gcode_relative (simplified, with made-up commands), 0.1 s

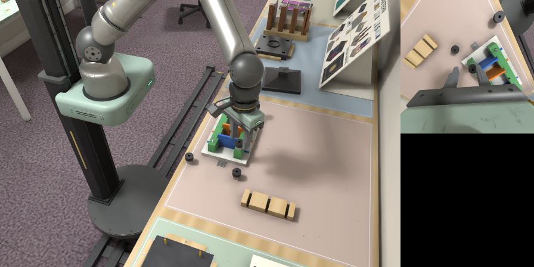R 547 -134 106, 0 0 -100, -82 57 0, 40. Camera 661 -758 754, -25 66 -71, 94 33 -2

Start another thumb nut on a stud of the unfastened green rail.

G91 G1 X0.4 Y-4.4 Z0.0 A0.0 B0.0 C9.2 S42.3
